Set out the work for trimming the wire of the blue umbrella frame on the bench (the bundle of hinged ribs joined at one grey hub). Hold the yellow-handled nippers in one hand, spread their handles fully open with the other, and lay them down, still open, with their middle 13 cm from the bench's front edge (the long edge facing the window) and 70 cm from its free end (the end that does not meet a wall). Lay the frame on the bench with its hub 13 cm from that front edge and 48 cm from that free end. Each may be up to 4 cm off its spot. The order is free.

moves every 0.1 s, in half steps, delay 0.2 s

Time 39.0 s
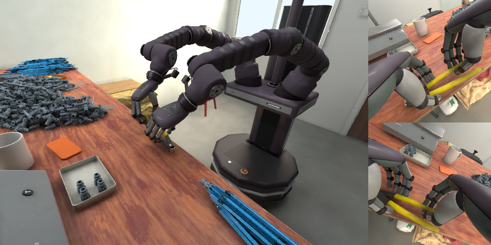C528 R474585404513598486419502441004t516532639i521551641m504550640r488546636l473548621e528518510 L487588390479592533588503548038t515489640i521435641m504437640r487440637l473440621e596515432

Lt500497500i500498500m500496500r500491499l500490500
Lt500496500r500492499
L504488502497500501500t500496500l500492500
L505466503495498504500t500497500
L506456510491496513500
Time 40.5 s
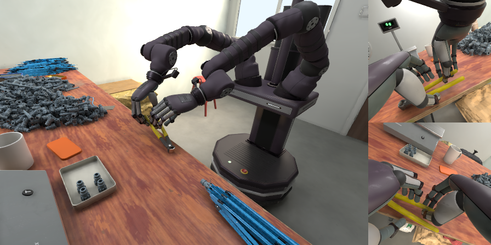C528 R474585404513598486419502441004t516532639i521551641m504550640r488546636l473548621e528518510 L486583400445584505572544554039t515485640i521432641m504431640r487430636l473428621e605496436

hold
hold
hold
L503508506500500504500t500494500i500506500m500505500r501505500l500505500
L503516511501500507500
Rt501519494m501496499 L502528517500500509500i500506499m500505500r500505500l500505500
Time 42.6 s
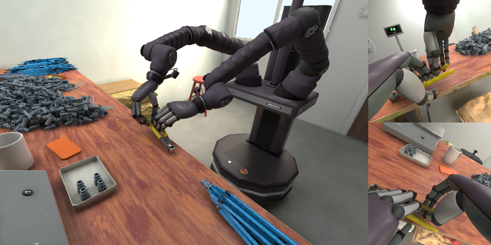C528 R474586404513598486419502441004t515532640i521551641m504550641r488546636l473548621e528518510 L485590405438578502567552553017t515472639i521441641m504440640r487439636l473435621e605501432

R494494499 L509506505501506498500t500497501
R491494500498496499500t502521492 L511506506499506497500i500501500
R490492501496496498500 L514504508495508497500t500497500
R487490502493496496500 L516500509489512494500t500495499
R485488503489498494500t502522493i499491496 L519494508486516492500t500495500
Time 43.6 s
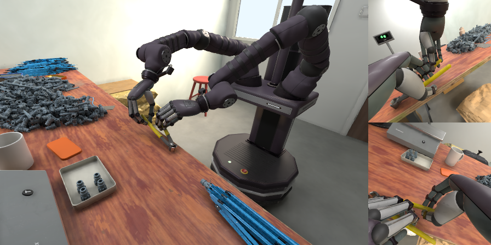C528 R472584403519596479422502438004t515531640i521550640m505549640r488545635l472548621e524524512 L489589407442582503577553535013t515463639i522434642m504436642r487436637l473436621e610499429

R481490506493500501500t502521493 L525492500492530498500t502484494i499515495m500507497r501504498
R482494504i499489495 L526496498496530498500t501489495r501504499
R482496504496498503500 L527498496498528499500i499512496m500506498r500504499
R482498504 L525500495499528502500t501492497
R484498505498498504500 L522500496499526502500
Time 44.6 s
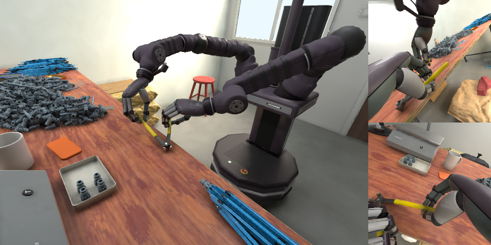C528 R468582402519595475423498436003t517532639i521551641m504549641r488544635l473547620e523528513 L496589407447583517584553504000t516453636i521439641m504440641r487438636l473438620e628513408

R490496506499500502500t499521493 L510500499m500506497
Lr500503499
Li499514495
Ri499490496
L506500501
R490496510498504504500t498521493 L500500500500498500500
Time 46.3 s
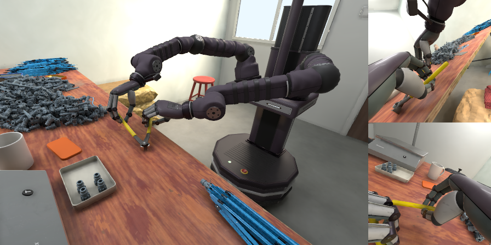C528 R446585404490590458424466445004t517533639i521553641m504551642r487546636l472548621e519532520 L473590408439577520579562501000t516452636i521442640m504445639r487441635l473438620e616550408

R448532508488506526500t499510497i498489496m500499500 L450528496t501491496m500502499
R465530506492504519500t503501501i499498500m500499500r499502501 L466528500501500507500
R479524505t503502500i499497499m500498499 L480522503t500512504i500503501m500502502r500503501l500503501
R488516505496502507500t502495502i500501500m500501500l500499500 L489516503i500504501l500499501
Rt502501500i500498499m500499500 Li500505500m500503501r500503501
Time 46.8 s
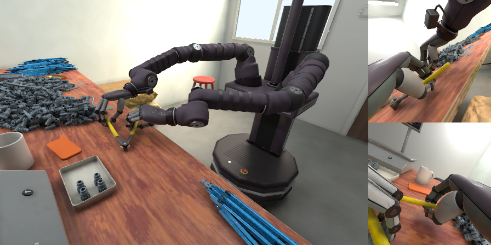C528 R433591405472582451430447452000t513539638i521548640m504548640r488543635l472547620e519543518 L460594407435573520574567501000t515452636i521444640m504446638r487442635l473438620e604565420

R501502503t502507498i500495498m500498499 Li500506500m500505500r500504500
Rt502516494i499492496m500496498 Lt499506502i500507500m500505500r500505500
Rt502516494i499491496m500496498 Li499502499m500505500r500505500
Rt502509497i499495498m500499499 L503506504t499500500i499505497m500500499r500508500l500501500
Rt502506498m500499500r500499500 Lt500492497i498509495m500501498
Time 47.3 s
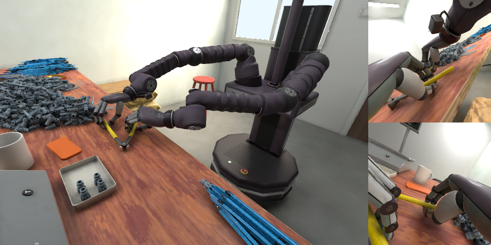C528 R432593406470581450431445453000t514539638i521547639m504546639r487544636l472546620e519545518 L459595407434572520574568501000t516459638i522449642m504452641r487449636l473437621e603566422

Rt502504499i499496499 Lt501486494i498513494m501503497l500502499
Rt502507498i499495498 Lt502486494r501503498l500502499
Rt502509497i499493497m500498499
R506496501t502511496i499492496m500497498 Lt502487495r501503499
Rt503513495i499491496 Lr500502499
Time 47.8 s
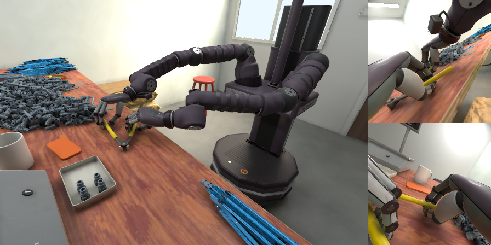C528 R432593405470581450431445453000t514539638i521547640m504547640r487543636l472546620e519545518 L459595407434572520574568500000t515457637i520449641m504452639r487453636l472440620e603566422

Rt502511496i499493497m500497499
Rt502505499i499496498m500499500l500499500
Rt502503499
Rt502504499r500499500
L504502502t502491496i500510495m500501499r501500500l500499500
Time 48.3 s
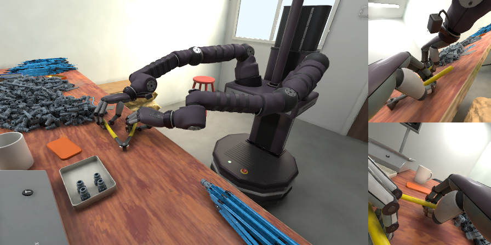C528 R432593405470581450431445453000t514539638i521547640m504546639r487543636l472546620e519544518 L459595407433572520574568500000t515457637i520449641m505452639r487453635l472440620e603566422

R504498502 L504498502t501505500i500499498m500492501r499491501l500495501
R504500502 L504496502t500522503i500487500m499483502r499487501l501495501
L503492504t500528503i500486500m500486501r500484501l501493500
R504500502 L505494503t500529504i500486501m500487501r500490500
R504500502 L505500503t499528502r501491499l500494500
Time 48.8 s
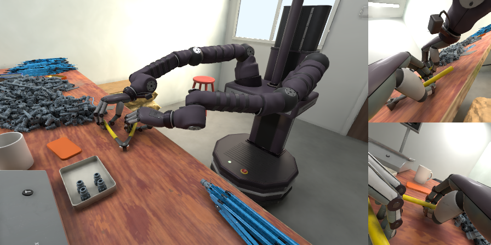C528 R432593405470581450431445453000t514539638i521547640m504546639r487542636l472545620e519545518 L459595407434572520574568501006t516462637i521442640m504440640r487443636l473435621e603566422

R504502500 L508502502t499528502m500496500
L508502502t499529502
L511504501t499529502
Lt499529501
R502496501 L511508501t499528501
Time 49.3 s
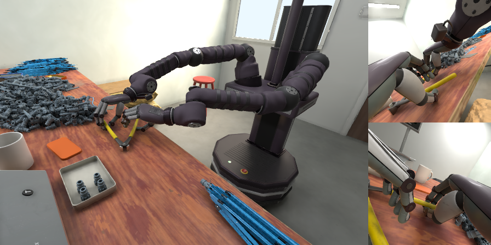C528 R432594405470581450431445453000t514539638i521547640m504546639r487542636l472545620e519546518 L459592407433572520573568501030t516477638i521432641m504432640r488431636l473429621e603564421

R498496499500502500500 Lt498527500
R495496497 L508510502t498524500
R491496495t502506498i500495498 L508506502t498520500
R495496493500502500500t502508498i500494498m501498500 L508500502t499517500
R494496494t502510497i499493497m501497499e518540476 L506490501t499514499
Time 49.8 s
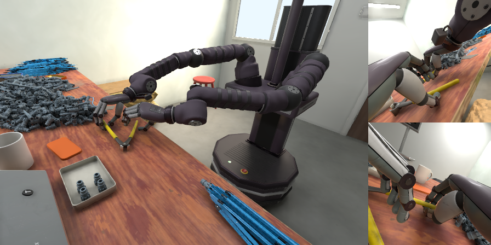C528 R431593405470581450430445453000t514539638i521547640m504546639r487542636l472545620e519547517 L460591407433572520573568501038t516484639i521432641m504432640r488431636l473429621e604563420

R496498500500502500500t502512496i499492497e513538480 L506476501t499511499
R495500504500504500500t502510497i499493497e512534486 L506462501t499508499
R494502511t502505498i499495498m500498499l500499500 L504458502t499505500
R498498508 L504466502t500493501
Lt500490502
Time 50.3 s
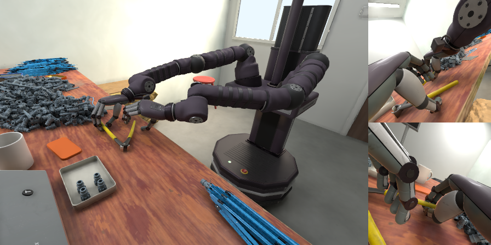C528 R430594404469581450430446454000t514540638i521547640m504546640r487542636l472545620e522554513 L460586407434572520574567501049t515496638i521432641m504432640r488431636l473429621e606560417

Lt500490501
Rt502508498i499494498m500498499
Rt502510497i499493497m500497499 Lt500498500
Rt502512496i499491496
Rt502514495m500496498
Rt503515494i499490495
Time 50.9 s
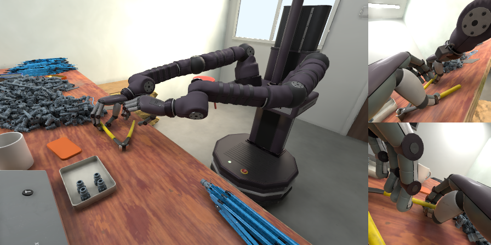C528 R429594404469581451429446455000t514539638i521547641m504546640r487542636l472544620e522555513 L460585407434572520574567501038t515485639i521432641m504432640r488431636l473429621e606559417

Rt503516494i499489495m500495497 L504496500
hold
Ri498489495
R505496503t503515494
hold
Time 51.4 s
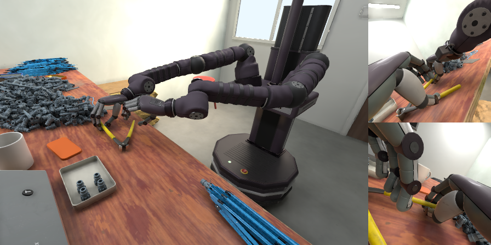C528 R429594404469581451429445455000t514541638i522546641m504545640r487542636l472544620e522555513 L460584407434572520574567501038t515485639i521432641m504432640r488431636l473429621e606558417

hold
Rt503510497i498492496m501497499r500505500l500506500 L523480487499494497500t500506500i500494500m500494500r500494500l500494500e521482477
Rt501501500i499498499m501500500 L540466476498488495500t500518500i500482500m500482500r500482500l500484500e544434456
Rt501490502i500506500m500507501r500510500l500507500 L550460470498486495500t500519500i500481500m500482500r500481500l500483500e551386448
Rt501478501i501517500m500519500r500519500l500516500 L549466477500488496500m500487500r500487500l500488499e532346474
Rt501473501i501520500m500527502r500524500l500522501 L548472474500488496500l500494499e517336498
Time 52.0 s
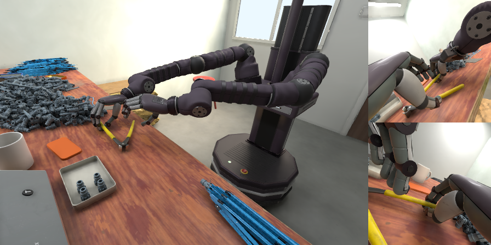C528 R429594404469581451429446455000t514540638i521548641m504546640r487547635l473550620e522555513 L464581404434574517575566503062t515496640i521420641m504420641r488419636l473417621e609555414

Rt500475500i500519500m500519500 L548472469500486496500t500501500e511352513
Rt500476501r500509500l500510500 L557470458499484493500e514368521
R506504501t499476501l500505499 L571466445498480492500e522372526
R505504503t499476501i499501500 L584466429499474490500e528378529
R507506504t499477501l500502500 L593468416497472489500e533392527
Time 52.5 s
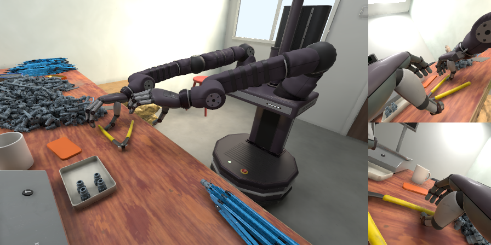C528 R429592404469581450430445455038t516520638i522572641m504572641r487572636l472574621e522554513 L474575397436576510577563511078t515505640i521412641m504411641r488411636l473408620e615519413

R507508504t499478501 L595478408497470489500
R509510505t499480500 L594488405497472489500
R509510505 L593494405499472490500
R508510507t499483499 L593500405499474490500
R506508506t499486499 L591502404499474490500
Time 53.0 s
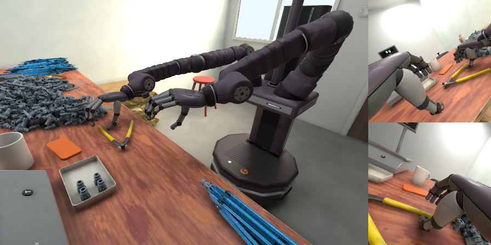C528 R429591404469581450430445455045t516512638i521572641m504572641r487572636l472576621e521553514 L493571378440580496577559525078t515505640i521412641m504411641r488411636l473408620e622501417

Rt499488499 L591504404497474489500
R507498504t499487500 L589504403497474489500
R507484504t498488500 L590504405497474489500
R510462507 L590502405497474489500
R512438511t499495499 L591502404499472490500
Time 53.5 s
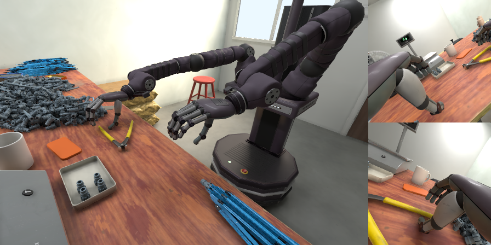C528 R429590404469581450429445455049t516509638i521572641m504572641r487572636l472576621e521552515 L509572360446583486575555537078t515505640i521412641m504411641r488411636l473408620e627496419

R518416526499498502500t499504501 L591502404499472490500
R528408549t500509502 L591502404499472490500
R538416577498498504500t500509502 L588504404497474489500
R547430598498496504500e468406639 L583502409496476491500
R551444612497496505500t500503500e476424649 L576502418498478492500
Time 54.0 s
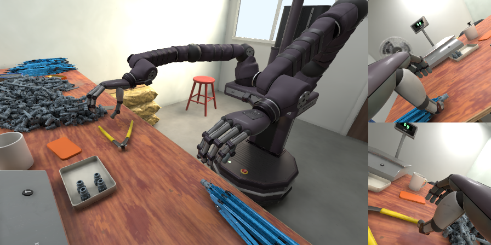C528 R433575410468580450431444454049t515508639i521572641m504572641r487572636l472576621e515536528 L529574337457587475570550551078t515505640i521412641m504411641r488411636l473408620e629493420

R553452617497494505500e485444649 L565502430497480494500
R555452614497494505500t500501500e496454641 L548502449498484495500
R553452608497494505500e505460630 L530500471
R548456596e512466613
R541462584496496503500e514470592 L507498495
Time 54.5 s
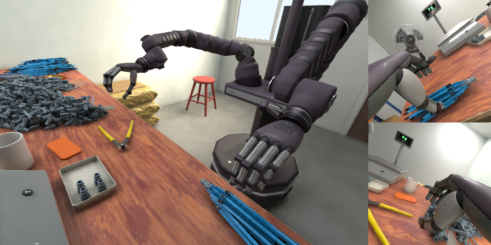C528 R442565432466578447435440454046t515511639i521572641m504572641r487572636l472576621e512524558 L542574324464588469565547559078t515505640i521412641m504411641r488411636l473408620e628494419

R530472562e514478567
R518484537e510484537
R509492516500498500500e504492514
hold
R504498502
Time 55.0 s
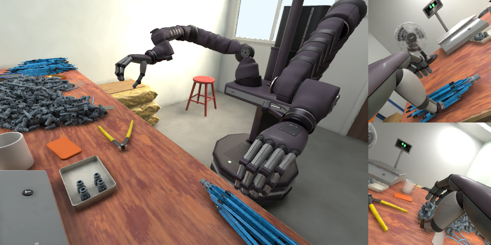C528 R448560443466576445436439454046t515511639i521572641m504572641r487572636l472576621e514520571 L542574323465588469565547560078t515505640i521412641m504411641r488411636l473408620e628494419

hold
hold
hold
R500498500
L499498502
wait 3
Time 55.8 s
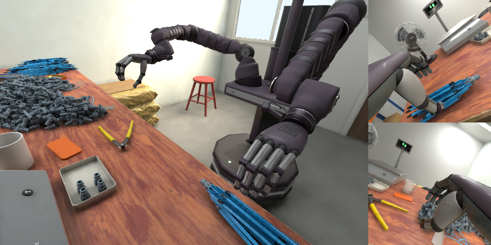C528 R448560444466577445436439453046t515511639i521572641m504572641r487572636l472576621e515519571 L542574323465588469565547559078t515505640i521412641m504411641r488411636l473408620e628494419

L496522495t500496500i500504500m500504500r500504500l500504500
L491544488t500495501i500502500m500501500
L484566482t500497500i500503500m500504500
L483570482t500494500i500503499
L484562484t500500499i500501500m500502500
L488550489498498499500t500494500i500504499m500502499
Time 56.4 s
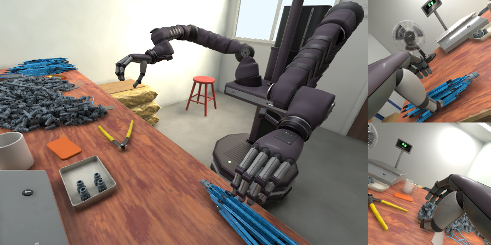C528 R448560444466577445436439453046t515511639i521572641m504572641r487572636l472576621e515519571 L540581321465588469565547560071t515500640i521415641m504415641r488415636l473412620e625501416

L493530492t500503500i500499500m499500500
Li500499500m500499500
L500504500500500500500
hold
hold
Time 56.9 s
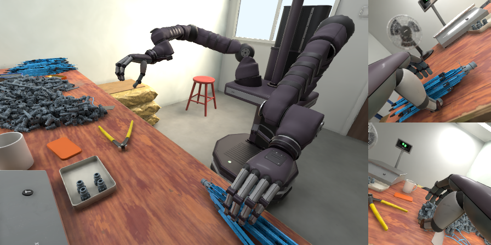C528 R448560444466577445436439453046t515511639i521572641m504572641r487572636l472576621e515519571 L538589319466588468565547560068t515499640i521416640m504416640r488415636l473412620e621506415

Lt500503500
Lt500497500i500505500m500505500r500505500l500506500
Lt500496500
Li500505500m500505500r500505500l500506500
Li500505500m500505500r500505500l500506500
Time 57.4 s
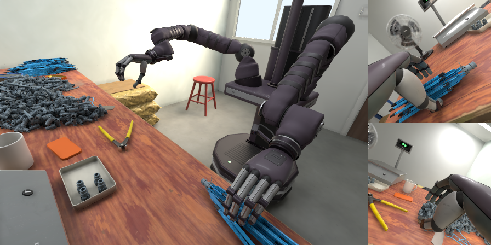C528 R448560444466577445436439453046t515511639i521572641m504572641r487572636l472576621e515519571 L538590319466588468565547560063t515497640i521419641m504419640r488419636l473417620e621506415

Lt500498500i500505500m500505500r500505500l500506500
Lt500503500i500505500m500505500r500505500l500506500
Li500505500m500505500r500505500l500505501
Li500505500m500505500r500505500l500505500
Li500505500m500505500r500505500l500505500
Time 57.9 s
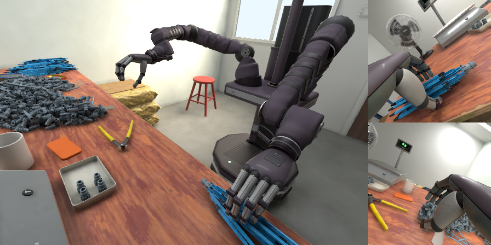C528 R448560444466577445436439453046t515511639i521572641m504572641r487572636l472576621e515519571 L538590319466588468565547560054t515495640i521427641m504426640r488426636l473426620e621506415

L502498501i500505500m500505500r500505500l500505500
Li500505500m500505500r500505500l500505500
Li500505500m500505500r500505500l500505500
Lt499500500i501500500m499500500r500505500
Lt500492500i500503499m500501499
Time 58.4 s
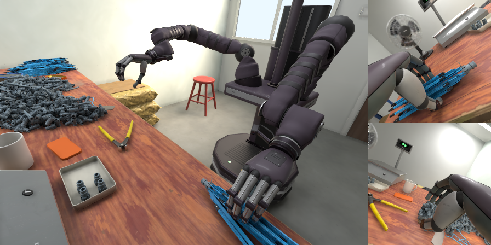C528 R448560444466577445436439453046t515511639i521572641m504572641r487572636l472576621e515519571 L538590319466588468565547560048t515497640i521434641m504434641r488434636l473434620e621506415

Lt500485499i500506498m500502499
Lt501489499i499505498
L502492501t501489499i499508498m500506499l499502500
L499478502t501489499i499509498m500507499r500503499l499504500
L486468509t500488499i500510498
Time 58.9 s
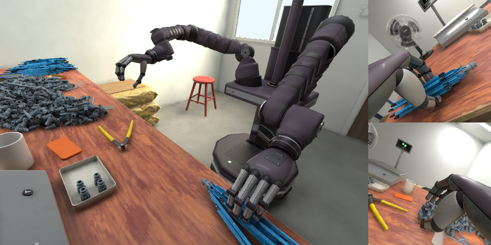C528 R448560444466577445436439453046t515511639i521572641m504572641r487572636l472576621e515519571 L538590319466588468565547560042t515491640i521435640m504434640r488436636l473436620e622506415

L465466518t500486498i500510498m500506498l500504500
L442474532t500485498i500510498m500506498l500503500
L421484541t501484498m500507499l500503500
L407490550t501483498i499512497m500508498r500501500
L397494556t501482497i499512496
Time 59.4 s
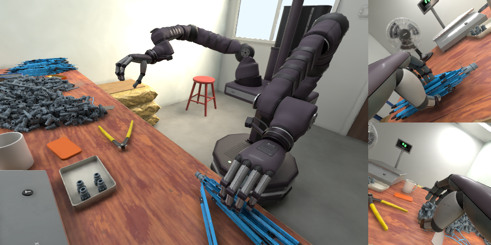C528 R448560444466577445436439453046t515511639i521572641m504572641r487572636l472576621e515519571 L530585323465588469565547560036t515488639i521438641m504438641r488438635l472442620e616505419

R502498501 L396496558
L400496555
L411500547
L425508541
L445518530
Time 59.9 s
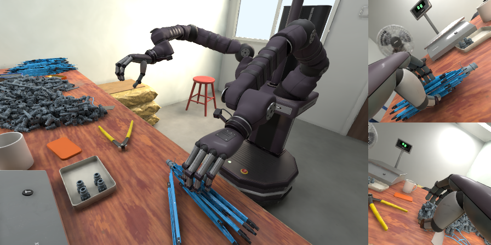C528 R448560444466577445436439453046t515511639i521572641m504572641r487572636l472576621e515519571 L510585333466588469565547560035t515488639i521439641m504438641r488439635l472443620e599511431

L470528518t501481497i499511496m501510496r500501500l500502500
L489526508
Li499508498m501511496
L502510501
hold
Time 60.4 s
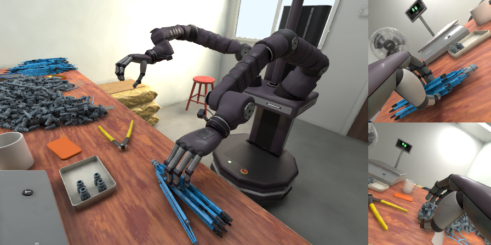C528 R448560444466577445436439453046t515511639i521572641m504572641r487572636l472576621e515519571 L503588337465588468565547560030t516486639i521443639m504438641r488439635l472444620e593517435

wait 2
L504508502t500491499i500504499m500506498
L504506502t501500500i500501500m500501500r500501500
Lt500502500i500498500m500498500r500498500l500498500
L504504502t500505500i500496500m500495500r500495500l500495500
L502502501t500510500i500484500m500490499r500486500l500485500
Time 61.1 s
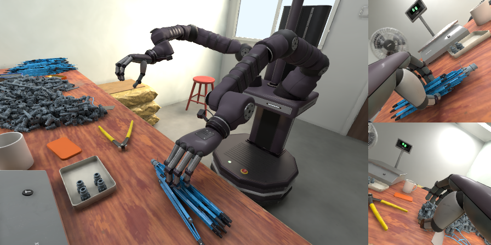C528 R448560444466577445436439453046t515511639i521572641m504572641r487572636l472576621e515520571 L503588337465588468565547560031t516487639i520443640m504438642r488439636l472445620e593517435

L504496500t500518500i500475500m500481498r500484501l500475501
L508482502t499521499i500472499m500481498r500486501l501480501
L512464507t499513500i500485500m500488500r500489500l501486500
L517438514t500498500i500497500l500492499
L525422521t500491501i500503501m500501500
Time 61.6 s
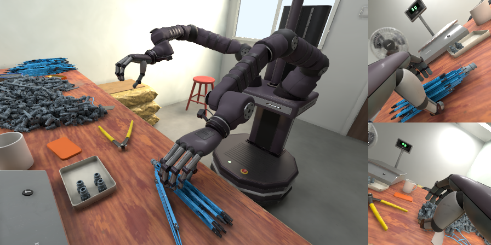C528 R448560444466577445436439453046t515511639i521572641m504572641r487572636l472576621e515519571 L503587337466588468565547560078t515508639i520414640m504416640r488421637l473419622e593517435

R502498501 L543408530i501503501m500501500
L560408541
L581418553
L593432559
L601444561
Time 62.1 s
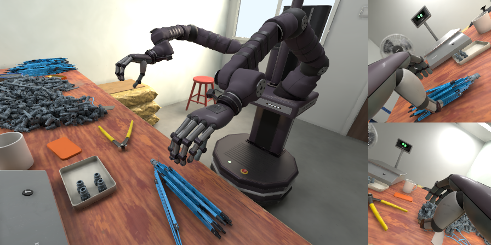C528 R448560444466577445436439453046t515511639i521572641m504572641r487572636l472576621e515519571 L512570344465588468565547560071t515501640i521415641m504416641r487415636l472413621e601496441

L597452560
L586462551
L570470543
L547482526
hold
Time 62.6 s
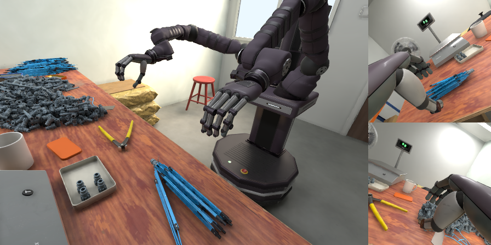C528 R448560444466577445436439453046t515511639i521572641m504572641r487572636l472576621e515519571 L529561354465588468565547560071t515501640i521415641m504416641r487415636l472413621e614480447

hold
L504498502
hold
hold
hold
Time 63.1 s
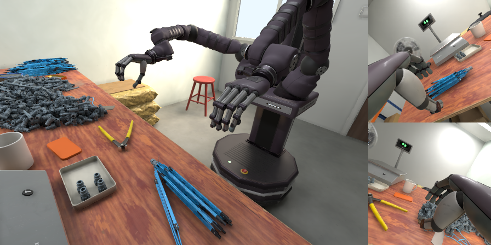C528 R448560444466577445436439453046t515511639i521572641m504572641r487572636l472576621e515519571 L533560356466588468565547560071t515501640i521415641m504416641r487415636l472413621e619475449

hold
hold
hold
hold
hold
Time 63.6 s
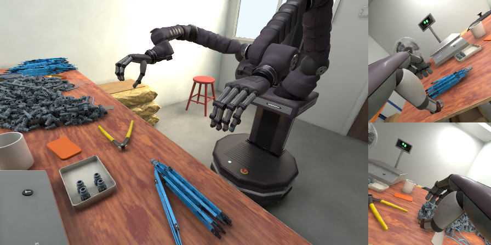C528 R448560444466577445436439453046t515511639i521572641m504572641r487572636l472576621e515519571 L533559357466588468565547560071t515501640i521415641m504416641r487415636l472413621e619475449

done
